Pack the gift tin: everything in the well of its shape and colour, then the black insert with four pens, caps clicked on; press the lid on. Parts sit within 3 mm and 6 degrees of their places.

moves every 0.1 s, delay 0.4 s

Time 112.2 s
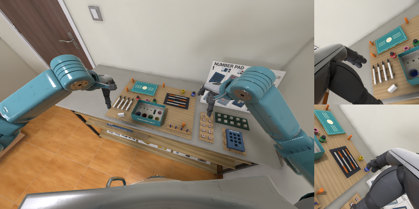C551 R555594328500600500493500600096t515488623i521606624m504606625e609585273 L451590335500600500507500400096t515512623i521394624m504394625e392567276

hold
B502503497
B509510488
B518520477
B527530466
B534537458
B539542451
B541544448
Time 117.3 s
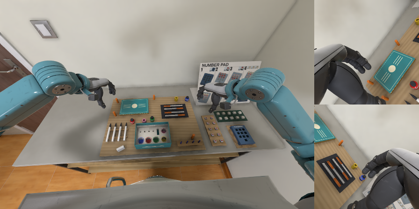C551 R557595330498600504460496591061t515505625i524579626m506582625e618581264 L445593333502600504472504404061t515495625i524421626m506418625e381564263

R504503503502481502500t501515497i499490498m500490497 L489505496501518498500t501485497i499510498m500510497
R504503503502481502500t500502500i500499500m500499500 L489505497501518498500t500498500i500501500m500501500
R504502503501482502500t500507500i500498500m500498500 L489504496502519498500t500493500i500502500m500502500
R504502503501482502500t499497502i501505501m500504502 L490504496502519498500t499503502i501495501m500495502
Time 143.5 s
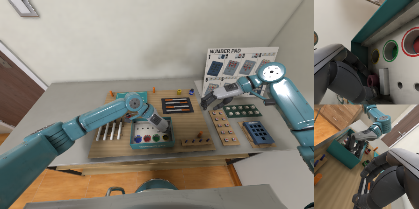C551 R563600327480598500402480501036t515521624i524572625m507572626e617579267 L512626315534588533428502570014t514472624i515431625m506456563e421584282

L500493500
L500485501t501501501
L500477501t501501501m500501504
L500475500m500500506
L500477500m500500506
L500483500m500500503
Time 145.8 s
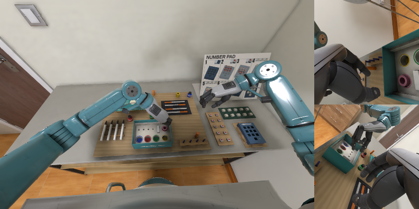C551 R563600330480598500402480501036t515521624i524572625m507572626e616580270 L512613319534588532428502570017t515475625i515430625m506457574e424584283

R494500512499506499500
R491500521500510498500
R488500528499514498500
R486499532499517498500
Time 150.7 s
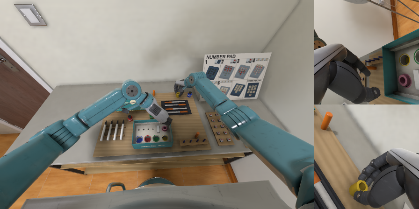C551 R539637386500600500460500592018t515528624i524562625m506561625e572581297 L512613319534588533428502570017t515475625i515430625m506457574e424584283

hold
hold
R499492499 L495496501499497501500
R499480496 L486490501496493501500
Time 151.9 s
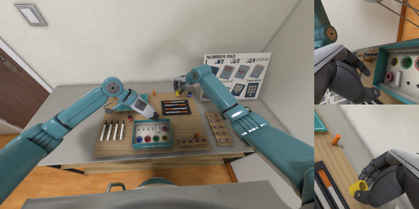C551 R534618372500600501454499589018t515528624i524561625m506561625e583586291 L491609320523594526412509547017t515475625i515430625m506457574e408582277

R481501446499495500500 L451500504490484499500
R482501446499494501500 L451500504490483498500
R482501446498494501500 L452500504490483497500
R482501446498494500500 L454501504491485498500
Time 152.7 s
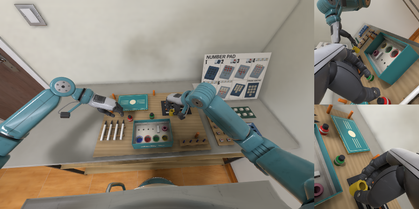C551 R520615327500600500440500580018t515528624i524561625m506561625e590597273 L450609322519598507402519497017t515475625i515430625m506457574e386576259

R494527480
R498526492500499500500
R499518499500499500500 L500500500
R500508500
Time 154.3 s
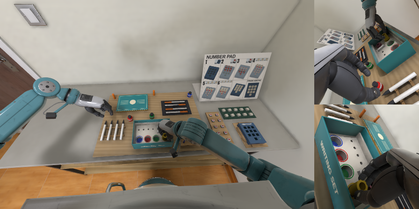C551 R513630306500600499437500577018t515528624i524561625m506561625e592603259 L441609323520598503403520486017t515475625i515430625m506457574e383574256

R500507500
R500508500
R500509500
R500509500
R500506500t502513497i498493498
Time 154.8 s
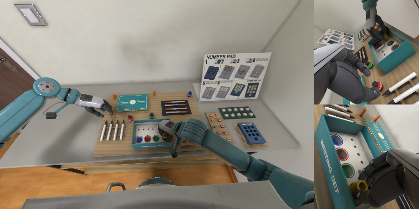C551 R513632306500600499437500577018t515528624i524561625m506561625e592604258 L441609323520598503403520486017t515475625i515430625m506457574e383574256

hold
hold
hold
Rt501507499i500497499m500497499
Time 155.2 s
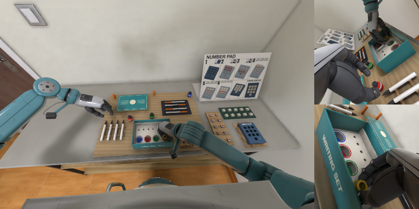C551 R513635306500600499437500577018t515528624i524561625m506561625e592604257 L441609323520598503403520486017t515475625i515430625m506457574e383574256

Rt499500500i501500500m500500501
Rt500499500i500501500m500501500
Rt500499500i500502500m500502500
Rt500498500i499502500m500503500
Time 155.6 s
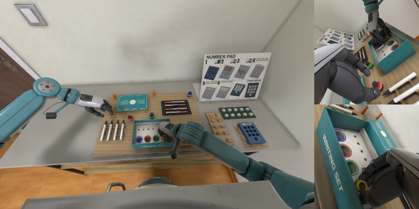C551 R513635306500600499437500577018t516528625i524562625m506561625e592604257 L441609323520598503403520486017t515475625i515430625m506457574e383574256

Rt500498500i500503500m500503500
Rt500496500i500504500m500504500
Rt500499500m500505500
hold
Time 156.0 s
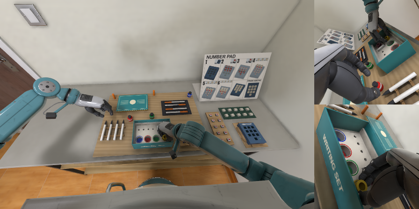C551 R513635306500600499437500577023t516526625i524564625m507563626e592604257 L441609323520598503403520486017t515475625i515430625m506457574e383574256

Rt500502499i500501500m500502499
Ri500501500
Rt499501500
hold
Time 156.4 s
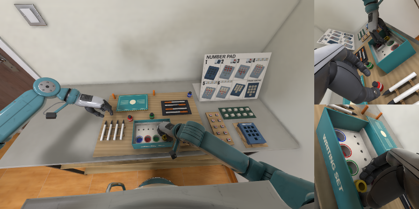C551 R513635306500600499437500577029t516523625i524567625m507568626e592604257 L441609323520598503403520486017t515475625i515430625m506457574e383574256

hold
R500493500
R500485500
R500477500
R500474500
R500477500
R500483502t500499500i500501500m500501500
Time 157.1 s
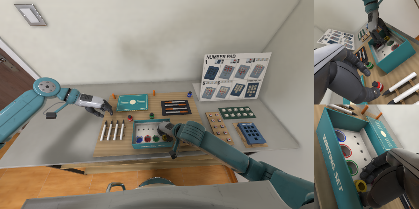C551 R513633306500600500437500577028t515525625i524568625m507568625e592604258 L441609323520598503403520486017t515475625i515430625m506457574e383574256

R505486510499502501500
R512489520499505502500
R520494533499508502500
R526498542499510502500
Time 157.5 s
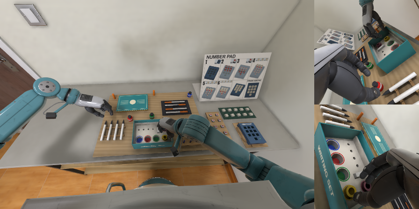C551 R513624306500600500437500577028t515525625i524568625m507568625e590603262 L441609323520598503403520486017t515475625i515430625m506457574e383574256

R529500547499510502500
R530500548499510503500
R529500548500511503500
R530500548500511503500
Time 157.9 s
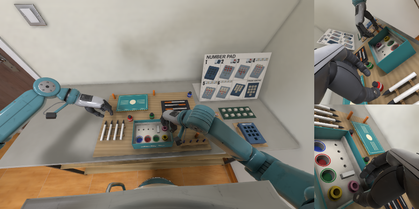C551 R519620317497600498444500583030t515524625i524569625m507569625e593600266 L441609323520598503403520486017t515475625i515430625m506457574e383574256

R530500549500511502500
R530500549499511502500
R529500548499511503500
R529500548500511503500
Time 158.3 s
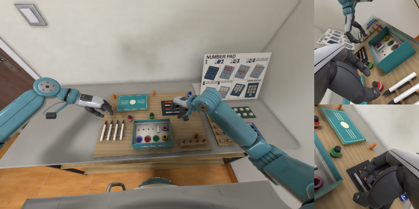C551 R531620337493600497457499590030t515524625i524569625m507569625e595596271 L441609323520598503403520486017t515475625i515430625m506457574e383574256

R529500547500510502500
R528500547500510502500
R528500547500511502500
R526500544500510502500
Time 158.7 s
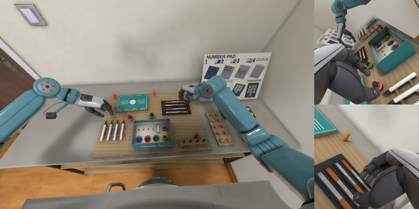C551 R543620358488599497472500596030t515524625i524569625m507569625e593591279 L441609323519598503403520486017t515475625i515430625m506457574e383574256

R520502534500508501500
R514504523500505501500
R507503512501503500500
hold
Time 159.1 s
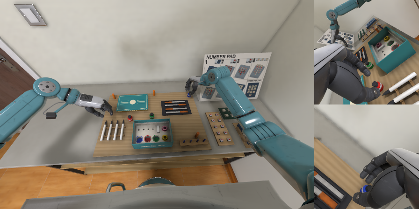C551 R555620378484599498487500599030t515524625i524569625m507569625e589584289 L441609323519598503403520486017t515475625i515430625m506457574e383574256

hold
hold
R501510500
R501520500
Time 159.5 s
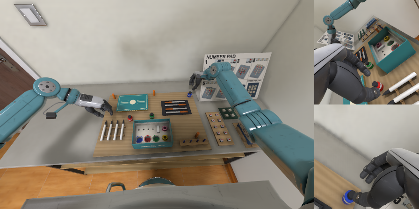C551 R560621387482598498493500600030t515524625i524569625m507569625e586581293 L441609323519598503403520486017t515475625i515430625m506457574e383574256

R500525499
R500524500
R500523500
R499519500
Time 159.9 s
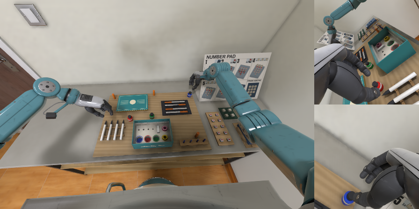C551 R560624387483598499494500600030t515524625i524569625m507569625e585582293 L441609323520598503403520486017t515475625i515430625m506457574e383574256

R500511500
hold
hold
Rt500504500i500497500m500498500
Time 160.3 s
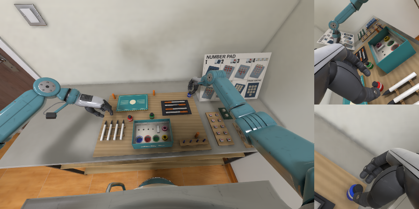C551 R560634387482598499493500600030t515524625i524569625m507569625e583583292 L441609323520598503403520486017t515475625i515430625m506457574e383574256

Rt500506500i500495500m500496500
Rt500506500
Rt500506500i500495500m500496500
Rt500505500i500495500m500496500
Rt500505500i500495500m500496500
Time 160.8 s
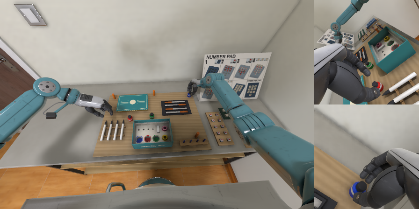C551 R560635387483598499493500600028t515526625i524568625m507568625e583584292 L441609323520598503403520486017t515475625i515430625m506457574e383574256

Rt500505500i500495500m500496500
Rt500500499i500499500m500496501
Rt500502499i499498499m500501500
Rt501508498i499497499m500499499
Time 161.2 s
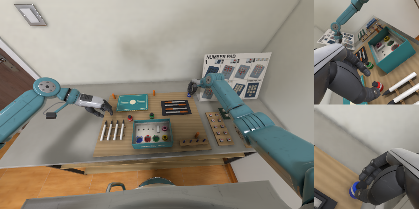C551 R560635387483598499493500600016t515532625i524562626m507563625e583584292 L441609323520598503403520486017t515475625i515430625m506457574e383574256

Rt501514496i499494498m500497497
Rt502516496i499493498m499494498
Rt502514496i499492498m499494498
hold
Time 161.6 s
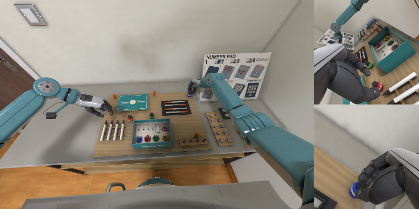C551 R560635387483598499494500600014t515532625i524560626m507561626e583584292 L441609323520598503403520486017t515475625i515430625m506457574e383574256

hold
Rm500493497
hold
R500502499
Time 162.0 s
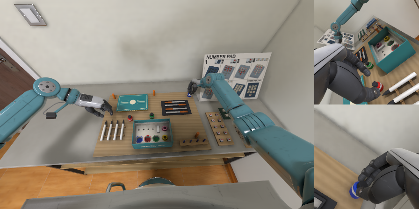C551 R560635387483598499494500600011t514535624i525560626m506562625e583584292 L441609323520598503403520486017t515475625i515430625m506457574e383574256

hold
hold
hold
R499490499
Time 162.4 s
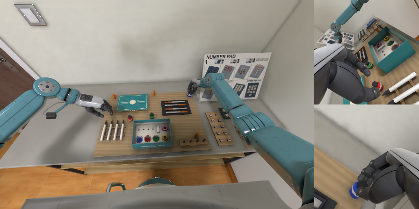C551 R560635387483598499493500600010t515535624i525560626m506561625e583584292 L441609323520598503403520486017t515475625i515430625m506457574e383574256

R496479496499499500500
R488468488500497500500
R479464479500496500500
R473464473500495500500e513505490
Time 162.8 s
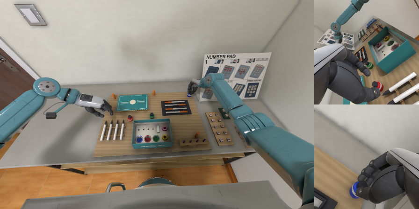C551 R560635387483598499493500600010t515535625i525560626m506561625e583584292 L441609323520598503403520486017t515475625i515430625m506457574e383574256

R470467470500495500500
R467478466499495500500
R463488463499495501500i498492497m500495498
R461496461499495501500
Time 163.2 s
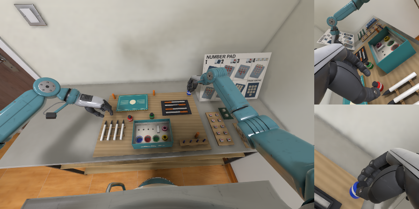C551 R554622380483599498489500599010t515535625i525560626m506561625e588586289 L441609323520598503403520486017t515475625i515430625m506457574e383574256

R461499461500495500500
R461500461500494500500
R461501461499494501500
R461500461499495501500
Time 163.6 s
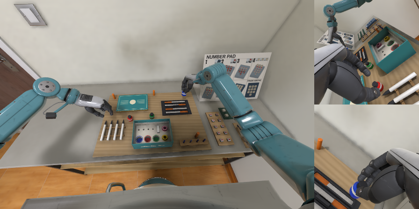C551 R540613365483599497483500598010t515535625i525559626m506561625e589590284 L441609323520598503403520486017t515475625i515430625m506457574e383574256

R461500461499495500500
R461500461500495500500
R462500461500495500500
R462500461499495500500
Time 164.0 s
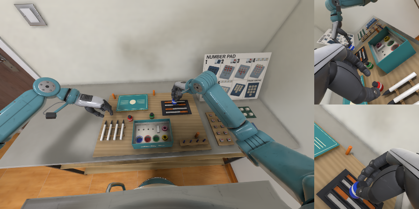C551 R523613348483598496475500597010t515535625i525559625m506561625e584596279 L441609323520598503403520486017t515475625i515430625m506457574e383574256

R461500461499495500500
R461500462500495500500e482503499
R462500461500495500500e484500503
R462500461500495500500e479502500
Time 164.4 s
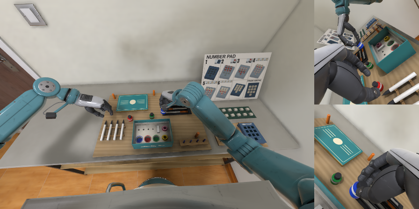C551 R507613332484599495468499595010t515535625i525559625m506561625e576600275 L441609323519598503403520486017t515475625i515430625m506457574e383574256

R463502463499495501500e475505494
R470513470499496501500e482507489
R480524479500497500500
R490527489500498500500
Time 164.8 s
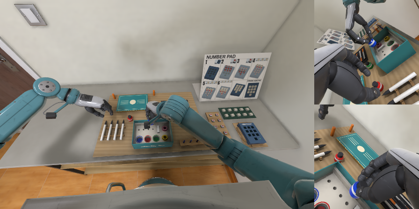C551 R491614315484599494461500592010t515535625i525559625m506561625e568602275 L441609323519598503403520486017t515475625i515430625m506457574e383574256

R497524497
R500515500
hold
hold
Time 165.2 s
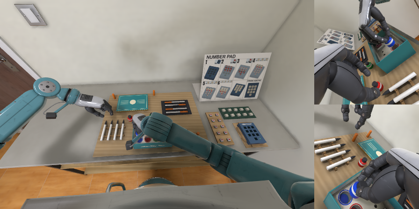C551 R480620303484598493457500590010t515535625i525559625m506561625e563605270 L441609323520598503403520486017t515475625i515430625m506457574e383574256

hold
hold
hold
R500499500
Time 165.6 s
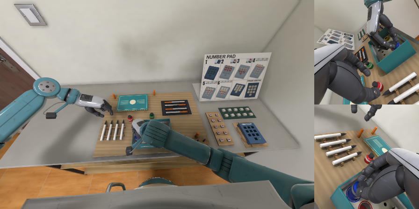C551 R480625303484598492456500590010t515535625i525559625m506561625e564605268 L441609323520598503403520486017t515475625i515430625m506457574e383574256

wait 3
R500502500502499500500
R500505500505498499500
R500508499505497499500
R500509500504498499500
R500506500
hold
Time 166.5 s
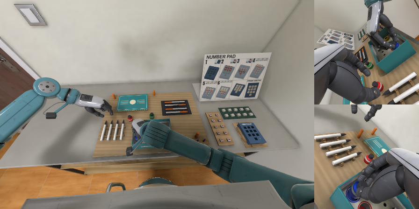C551 R479626303485599495455497589010t515535625i525559625m506561625e565606268 L441609323520598503403520486017t515475625i515430625m506457574e383574256

hold
hold
R500502500
R500505500
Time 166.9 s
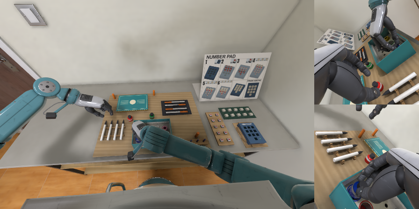C551 R480629303486599499453494588010t515535625i525559625m506561625e566606267 L441609323520598503403520486017t515475625i515430625m506457574e383574256

R500508500
R500509500
R500510500
R501510500m500496499
R501506500
hold
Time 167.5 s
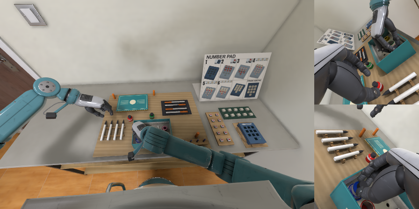C551 R480631303486599499453494588010t515535625i525559625m506561625e567606266 L441609323520598503403520486017t515475625i515430625m506457574e383574256

hold
Rt501507498i499496498m500498499
R500500500t501500500i500499500m500500499
Rt500499500i500501500m500501500
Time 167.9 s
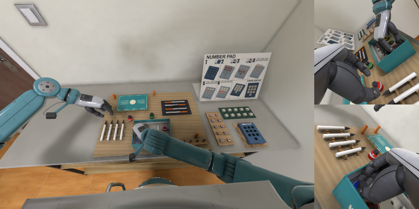C551 R480634303485599499453494588010t515535625i525559625m506561625e567607265 L441609323520598503403520486017t515475625i515430625m506457574e383574256

Rt500498500i500502500m500502500
Rt500498500i500502500m500502501
Rt500498500i500503500m500503500
Rt500497500i500504500m500504500
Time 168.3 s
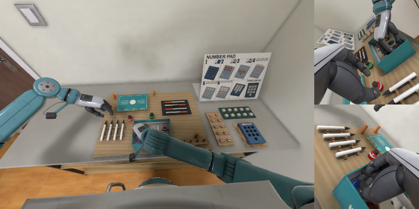C551 R480634303486599499453494588013t515533625i525561626m506562625e567607265 L441609323520598503403520486017t515475625i515430625m506457574e383574256

Ri500505500m500502500
Rm500499500
Ri500504500
hold
